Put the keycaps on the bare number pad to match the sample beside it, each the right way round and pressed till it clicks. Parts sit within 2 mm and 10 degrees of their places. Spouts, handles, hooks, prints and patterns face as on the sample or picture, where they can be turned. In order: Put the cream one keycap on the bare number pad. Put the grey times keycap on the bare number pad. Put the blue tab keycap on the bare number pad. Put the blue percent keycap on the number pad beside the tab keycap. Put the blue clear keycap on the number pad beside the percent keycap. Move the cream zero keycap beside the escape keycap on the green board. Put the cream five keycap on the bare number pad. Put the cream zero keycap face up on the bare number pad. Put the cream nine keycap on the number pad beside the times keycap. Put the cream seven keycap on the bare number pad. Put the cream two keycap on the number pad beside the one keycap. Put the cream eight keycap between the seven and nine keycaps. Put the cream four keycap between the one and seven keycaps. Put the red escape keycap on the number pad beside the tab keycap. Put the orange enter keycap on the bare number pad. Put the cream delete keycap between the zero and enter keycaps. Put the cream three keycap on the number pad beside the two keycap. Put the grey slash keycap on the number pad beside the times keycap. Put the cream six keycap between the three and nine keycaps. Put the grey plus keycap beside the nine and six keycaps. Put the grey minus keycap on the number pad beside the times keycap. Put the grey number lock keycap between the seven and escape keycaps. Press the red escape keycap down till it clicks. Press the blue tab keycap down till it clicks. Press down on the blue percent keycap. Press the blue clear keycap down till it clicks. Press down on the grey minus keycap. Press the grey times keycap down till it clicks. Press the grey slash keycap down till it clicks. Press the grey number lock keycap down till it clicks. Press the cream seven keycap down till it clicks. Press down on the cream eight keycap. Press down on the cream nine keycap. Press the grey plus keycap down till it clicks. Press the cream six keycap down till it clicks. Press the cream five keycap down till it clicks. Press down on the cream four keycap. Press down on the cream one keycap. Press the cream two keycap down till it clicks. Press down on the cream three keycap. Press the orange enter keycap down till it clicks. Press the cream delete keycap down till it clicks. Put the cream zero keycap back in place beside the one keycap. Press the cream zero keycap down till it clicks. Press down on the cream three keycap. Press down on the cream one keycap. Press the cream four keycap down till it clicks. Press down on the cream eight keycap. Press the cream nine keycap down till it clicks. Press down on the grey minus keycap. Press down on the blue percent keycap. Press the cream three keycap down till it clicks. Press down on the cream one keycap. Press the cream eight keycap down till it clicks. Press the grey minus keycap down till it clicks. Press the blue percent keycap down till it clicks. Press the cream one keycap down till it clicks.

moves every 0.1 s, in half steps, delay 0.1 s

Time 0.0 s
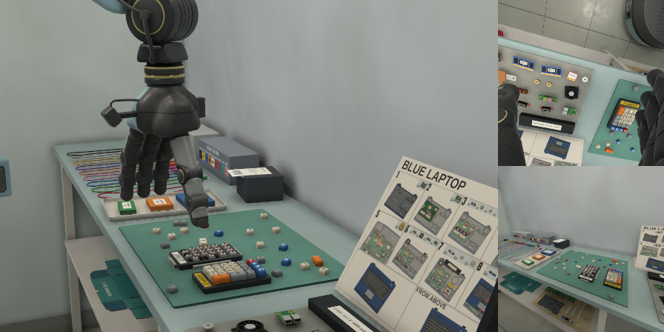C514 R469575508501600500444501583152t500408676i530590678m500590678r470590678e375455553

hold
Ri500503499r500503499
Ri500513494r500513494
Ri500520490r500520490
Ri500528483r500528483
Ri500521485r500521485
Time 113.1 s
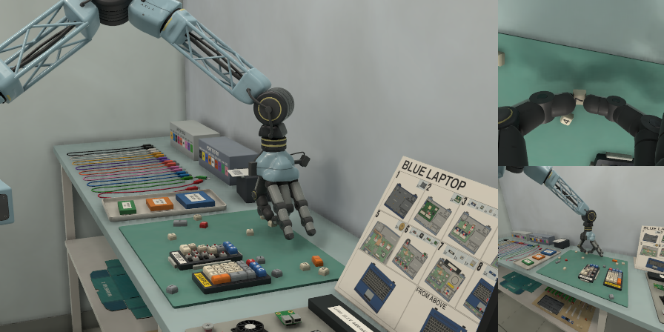C514 R513629647500600500540500409008t500481658i530616664m500513661r470616664e418497670

R435472439498586500500i500500499r500495503e460472519
R426486432500596500500e464480522
R421496428500600502500
R421500428498600502500i500495504r500498502
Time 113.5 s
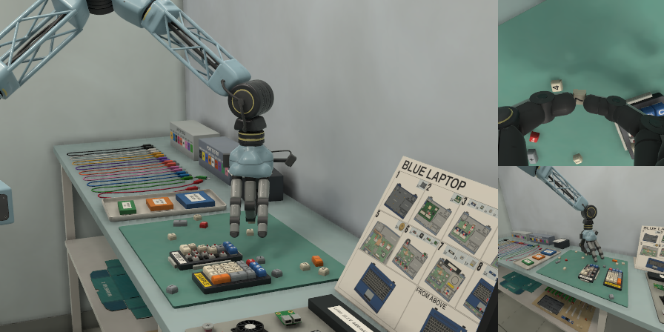C514 R496625631500600501466501406008t500482658i530616664m500513661r470612667e411491673

R422502430498600502500
R424504430498598502500
R432508437498586502500
R446512450498570502500i500500499e498512518
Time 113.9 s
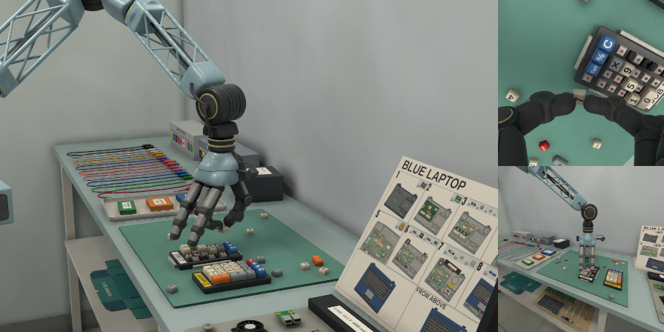C514 R482626619500600501418501442008t500482658i530611668m500513661r470611668e407490676

R462514466498548502500e502514516
R478512480498526500500i500499500e503512510
R491508493498510500500
R498502498
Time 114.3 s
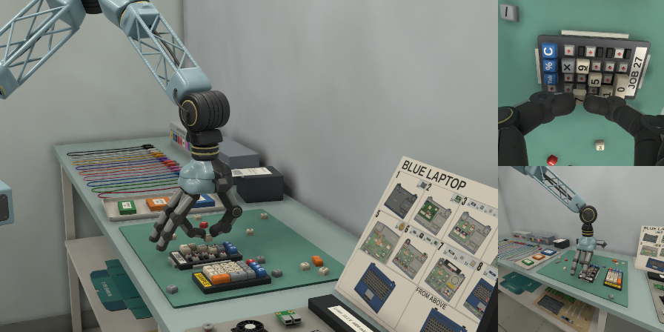C514 R477628614500600500407500464008t500482658i530610668m500513661r470611668e407492678

hold
hold
hold
R500508500
R500514498
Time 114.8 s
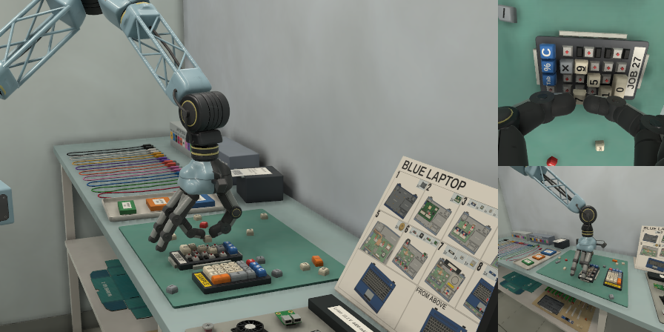C514 R477628614500600500407500463008t500482658i530610668m500513661r470611668e408492678

R500516498
R500514500
hold
hold
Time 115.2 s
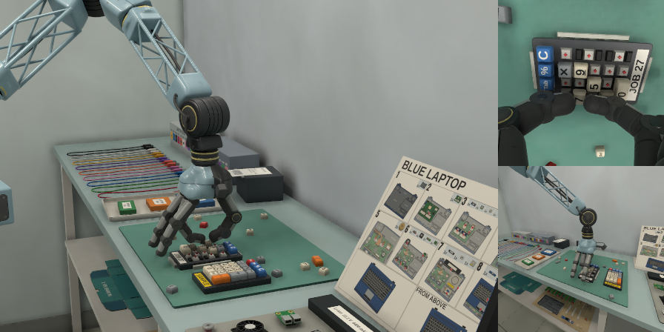C514 R477631614500600500407500463007t500482658i530610668m500512660r470611668e409494678

hold
Rt500502499m500497499
Rt500501500m500499500
Rt500499500m500501500
hold
Rt500498500m500502500
Rt500496500i500506496m500505500r500506496
Rt500494500i500510493m500508500r500510493
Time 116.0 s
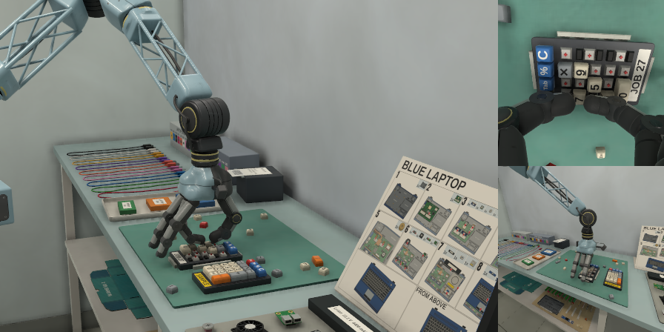C514 R477632614500600500407500463011t500480658i530611667m500514660r470612667e409494678

Rt500496500i500511492r500510492
Ri500509493r500508493
hold
Ri500503497
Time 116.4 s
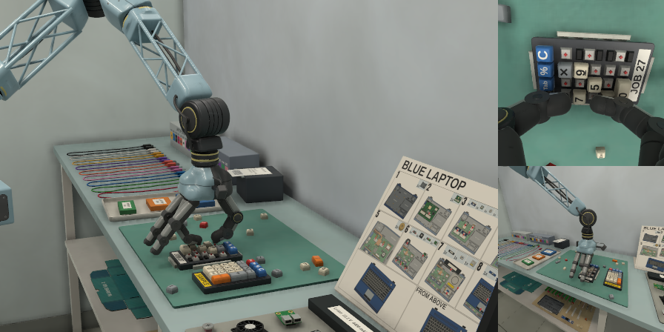C514 R477632614500600500407500463021t500476658i530623659m500521660r470623659e409494678

Rr500502498
Ri500501499r500501499
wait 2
R498494500
R498486504
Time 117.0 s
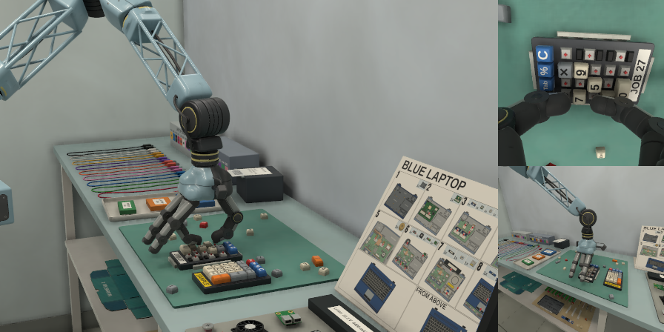C514 R477631614500600500407500463021t500476658i530624657m500521660r470624657e409493678

R496476521500498500500
R495472543500496500500
R490472572500494500500
R486478594500494500500
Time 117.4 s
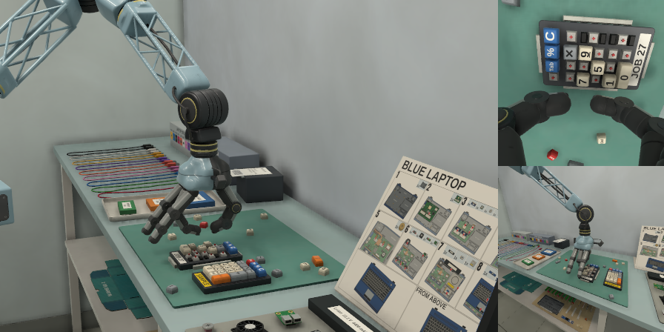C514 R475625625500600500408500460021t500476658i530624657m500521660r470624657e402490681

R483488613500492500500e437494551
R481496621500490502500e438502553
R482502625500490502500e439504551
R482506623500492500500e443506545
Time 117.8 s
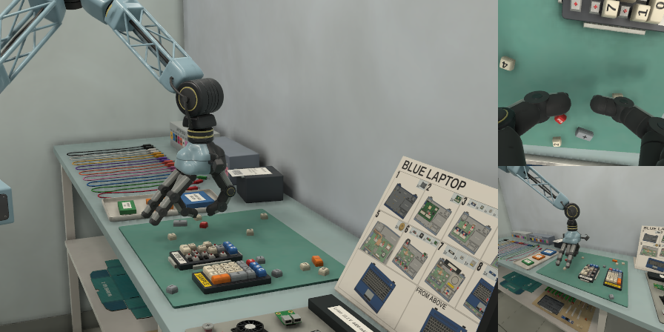C514 R472624647500600499411500455021t500476658i530624657m500521660r470624657e388489692

R481516619502492500500e454494523
R483526615502490500500e474484499
R487530594502492500500e489484489
R488530574500494500500e494498503
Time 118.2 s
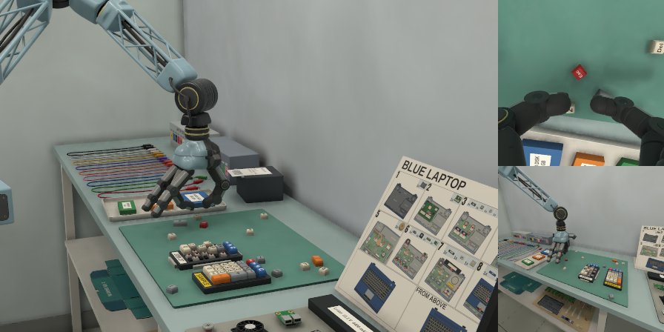C514 R468630672500600500414500450021t500476658i530624657m500521660r470624657e381488695

R493526545e499508510
R498518520e503508508
R498510504e504504502
Re502500498
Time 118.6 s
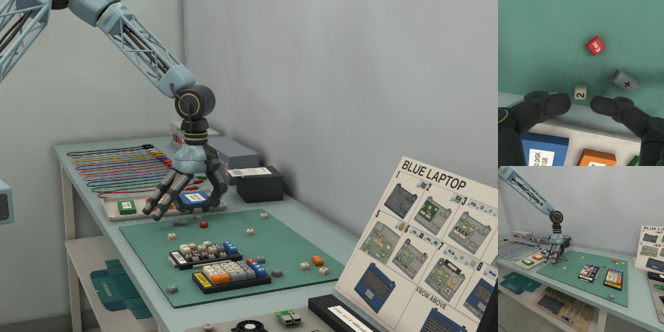C514 R468633677500600499414500449021t500476658i530624657m500521660r470624657e381490697

hold
hold
R502510500t500502500m500498500
R502518500t500506500m500495500
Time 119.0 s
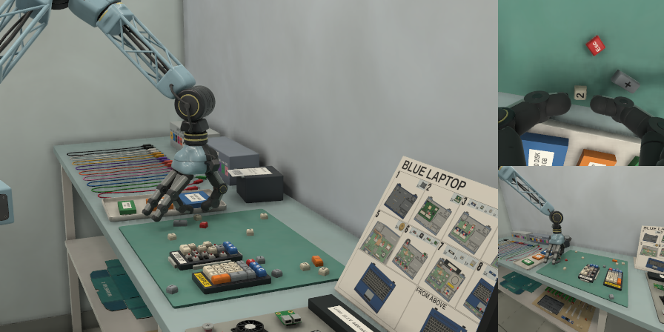C514 R468634677500600500414500449020t500477658i530624657m500520660r470624657e382490697

R502516500m500495500
R500506500m500495500
Rt500504500m500495500
Rm500495500
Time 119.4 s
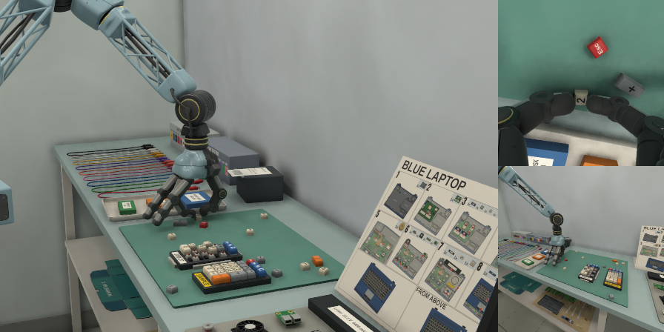C514 R468636677500600500414500449009t500482659i530624657m500515660r470624657e383491697

Rt500504500m500495500
R500498500t500500498i500499501m500497498r500500501
R500492498t500501497i500495504m500497497r500495505
R499482494t500501498i500493506r500493506
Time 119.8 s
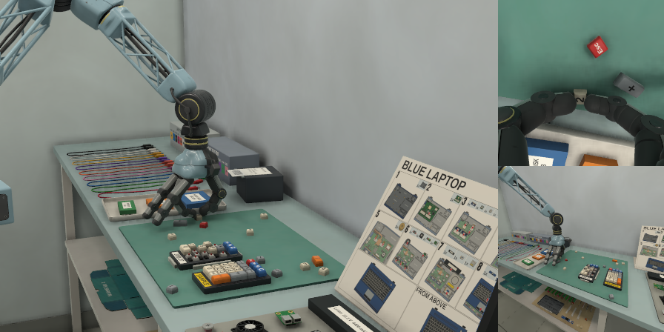C514 R468635677500600500414500449008t500482658i530623658m500513660r470624658e383490697

R501468476i500493506m500497498
R503460453500502500500i500494505
R503460419500506500500i500493505r500501499
R504464395500508500500
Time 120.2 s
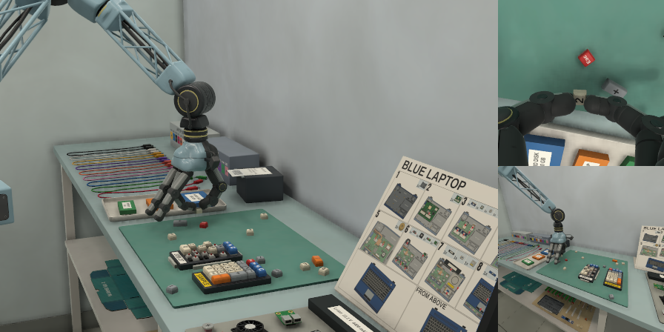C514 R468627664500600500413500451008t500481658i530613666m500513660r470614666e382485692

R506476375500508502500e533478452
R505490365500508502500e545486451
R504498361500510500500e552492448
R507500362500510500500
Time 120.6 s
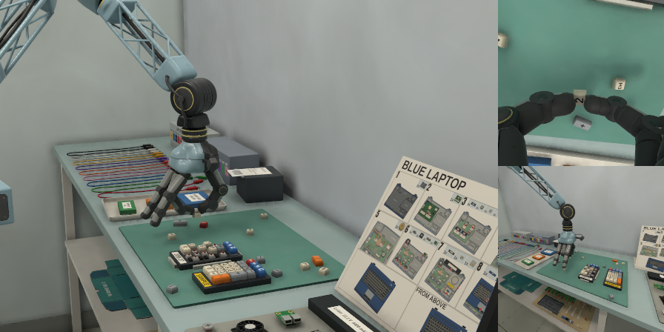C514 R469625636500600501410500457008t500481658i530612667m500513660r470614666e391481680

R505504367500510500500
R506508373498508500500
R504512391498508500500
R503514417
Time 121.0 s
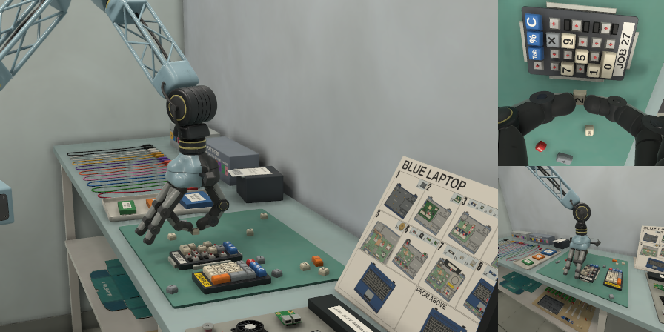C514 R470627611500600501407500462008t500481658i530612667m500513660r470614666e403481669

R503512451498504500500
R502506478
R499504494
hold
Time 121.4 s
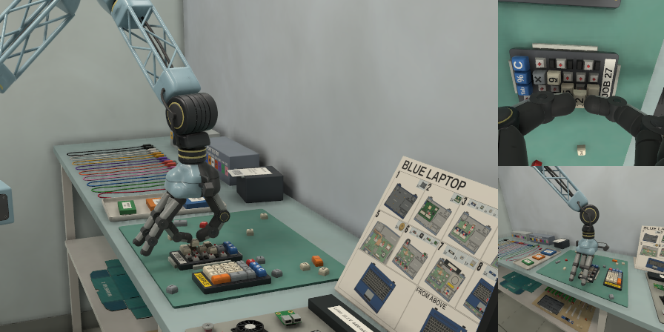C514 R470628606500600500407500463008t500481658i530612667m500513660r470614666e407483666

hold
hold
R500506500
R500512498
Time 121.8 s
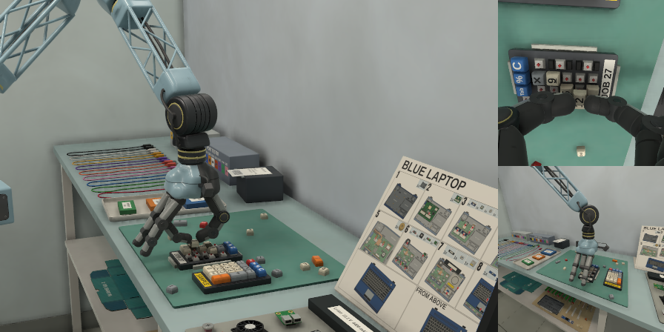C514 R470629606500600500407500463008t500481658i530612667m500513660r470614666e407483666

R500514500
R500512500
R500508502
hold
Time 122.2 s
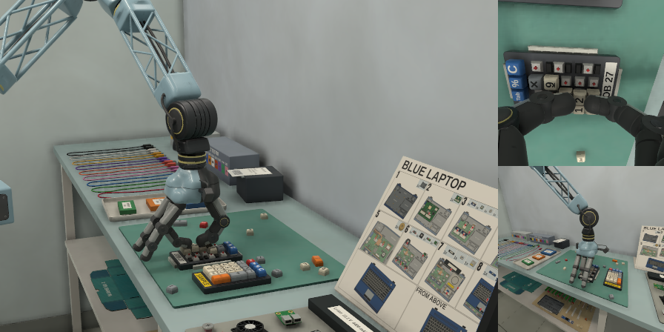C514 R470631606500600500407500463008t500482658i530612667m500514660r470614666e409484666

hold
Ri500499501m500498499r500502498
Rt500501500i500499500m500499500r500501499
R500500500t500499500i500500499m500501500r500501499
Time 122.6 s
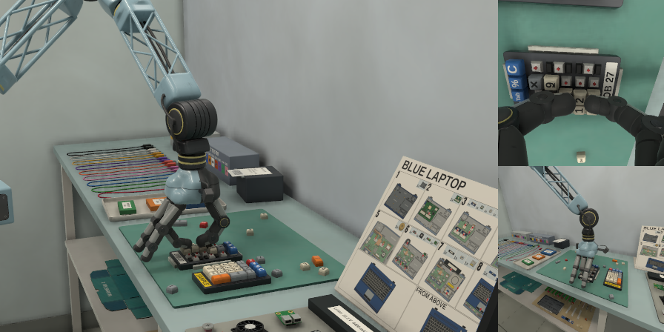C514 R470631606500600500407500463009t500482658i530610668m500514660r470611668e408484666

Ri500501499
Rt500498500m500501500r500503498
Rt500498500m500502500
Rt500496500m500504500
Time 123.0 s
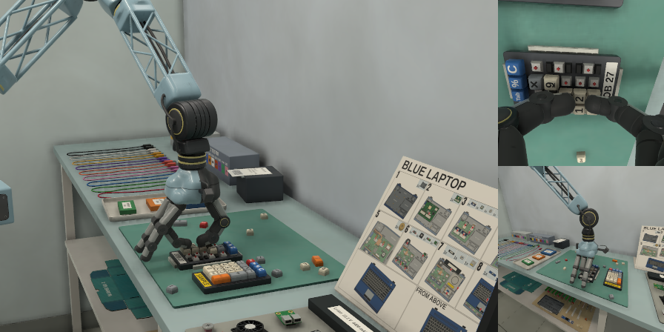C514 R470631606500600500407500463012t500480658i530612666m500515660r470613667e408484666

Rt500493501i500504498m500506500r500506496
Ri500508495r500508494
Rt500494500i500509493
Ri500507494r500506495
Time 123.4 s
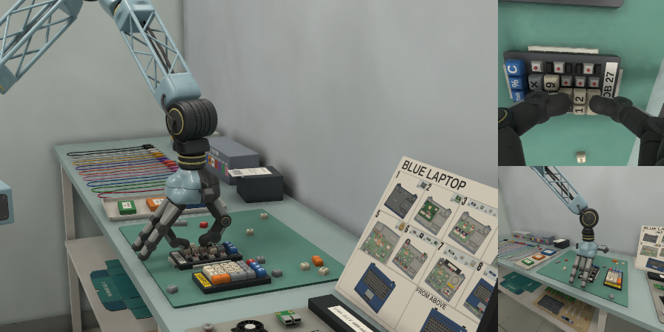C514 R470631606500600500407500463022t500475658i530620661m500520660r470619662e408484666

Ri500504496m500501500r500505495
Rt500501500r500504496
Rt500502500r500503497
R500498500t500503500i500503497
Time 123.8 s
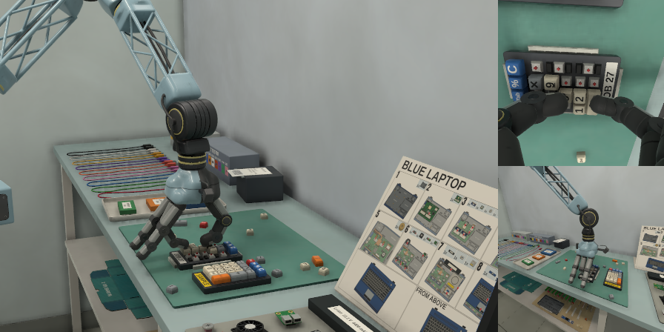C514 R470631606500600500407500463023t500474657i530620661m500521660r470621661e408484666

R500494500
R502488504500498500500i500503497r500505496
R510482517500490500500t500501500i500503497
R518476536500478500500i500506494r500503497
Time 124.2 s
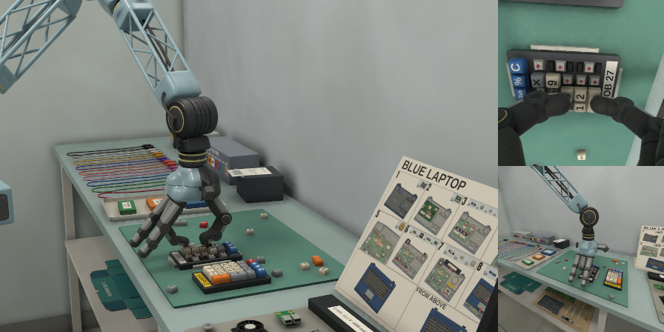C514 R471629608500600500408500461022t500476657i530618663m500521660r470624658e407483666

R533476563500464500500
R548478585502450500500
R560486606502438500500e487506526
R565492615500432500500
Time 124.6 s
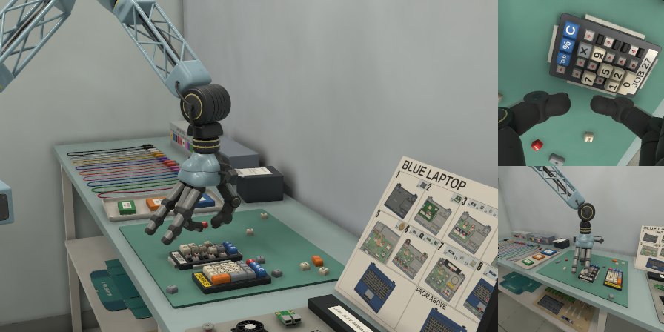C514 R482624627500600500431500428022t500476658i530619662m500521660r470625656e403482670

R568498623500430500500
R568500623502428500500
R570506621502428500500
R570512623502430498500
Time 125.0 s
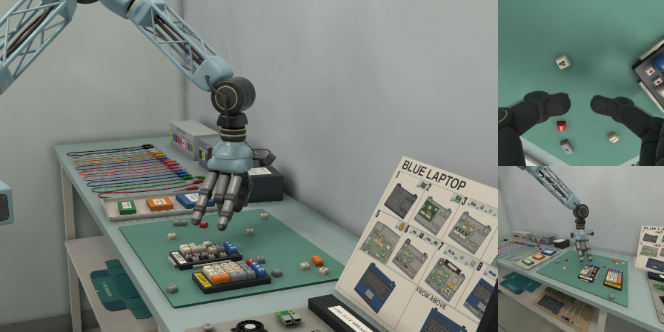C514 R495624650499600499471499404022t500476658i530619662m500521660r470625656e405487675

R566522617502432498500
R560526606504438500500
R550530585502450500500
R537528564502462500500
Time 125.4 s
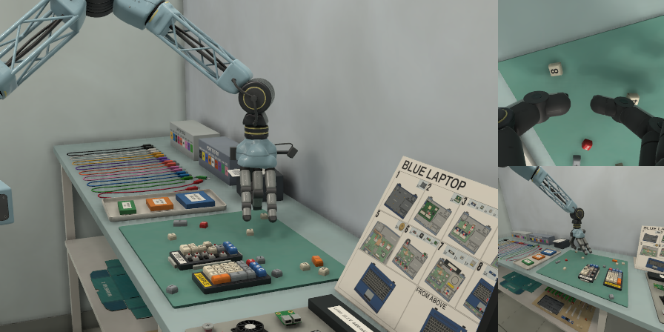C514 R507629673499600499515499401022t500476658i530619662m500521660r470625656e412497679

R520522538502478498500
R510514515504490498500
R502508504
hold
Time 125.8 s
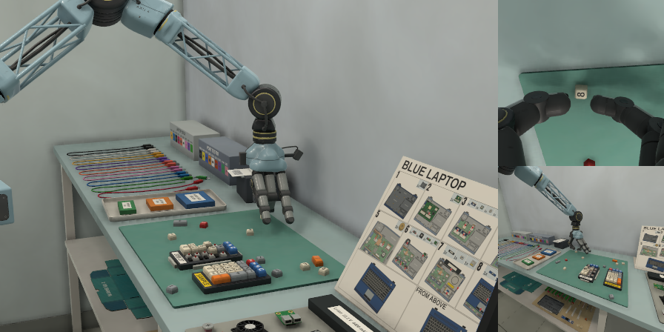C514 R510633678500600500526500403022t500476658i530619662m500521660r470625656e414500679

hold
hold
hold
hold
R500510498t500503500m500496500
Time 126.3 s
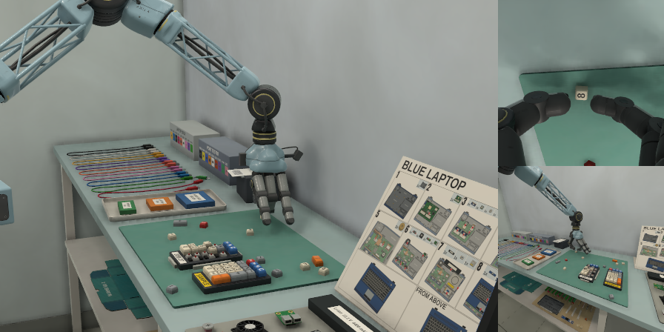C514 R510633678500600500526500403022t500476658i530619662m500521660r470625656e414500679

R500518498t500505500m500495500
R500516498m500495500
R500506498t500504500m500495500
Rt500503500m500495500
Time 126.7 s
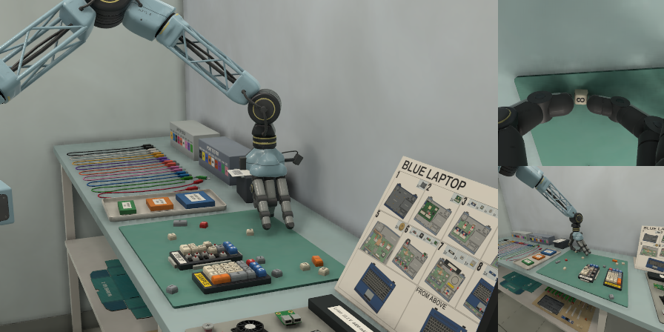C514 R510636678500600500526500403011t500481658i530619662m500515660r470625656e415501679

R500502500t500503500m500495500
Rt500504500m500495500
R500498500t500500499m500498499r500499501
R500492500t500501498i500503497m500496497r500495504
R500484496500502500500i500501499r500493506
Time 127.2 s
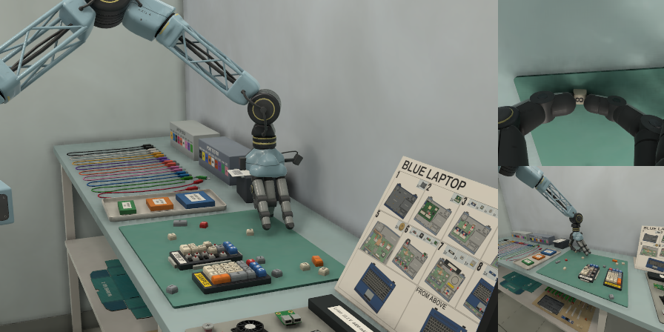C514 R510635678500600500526500403008t500481658i530618662m500513661r470624658e415501679

R492470483500510500500t500503499i500500499m500495498r500493506e484484502
R484462466500522500500i500501500r500493506e478474499
R471458443500536500500i500501499r500493505
R462462418498550500500
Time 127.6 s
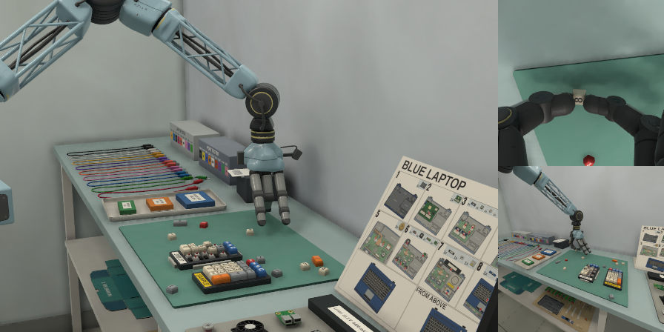C514 R507628671500600500511500401008t500481658i530616664m500513661r470615665e411495678

R454474398498562500500i500499501
R447486389500568502500i500496502r500498501
R445496384500570502500i500497502
R444500382498572502500
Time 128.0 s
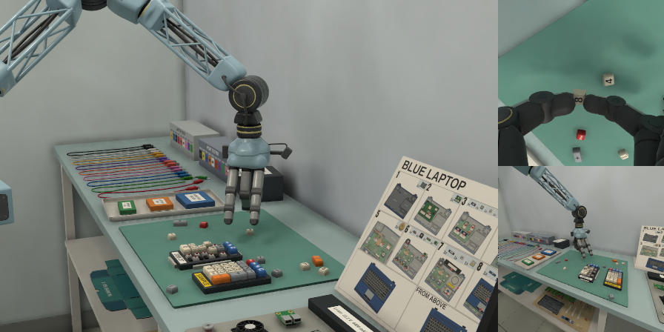C514 R497625648500600501464501407008t500481658i530613666m500513661r470611667e406488674

R445500384498572500500i500497502
R446500383498570500500e499492490
R449504387498568500500
R452508399498564502500
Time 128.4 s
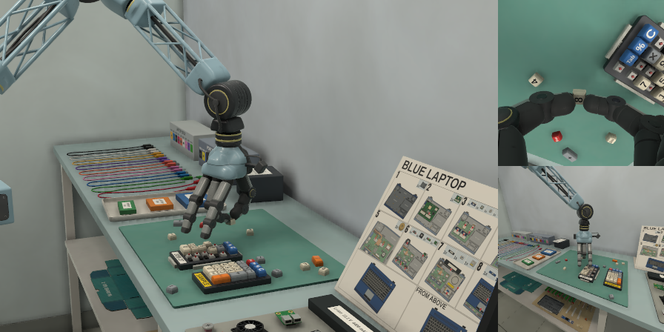C514 R487625627501600501427501432008t500481658i530611668m500513661r470610668e406485670

R460512418498552502500
R471514439498538502500
R484514464498520500500
R492510483498508500500
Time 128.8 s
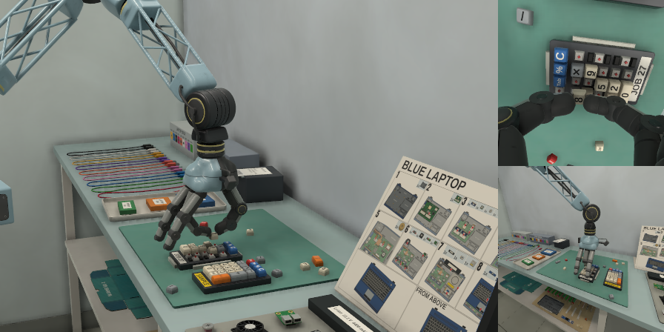C514 R479628610500600500407500462008t500481658i530610668m500513661r470610668e409486668

hold
hold
R500500500500500500500
hold
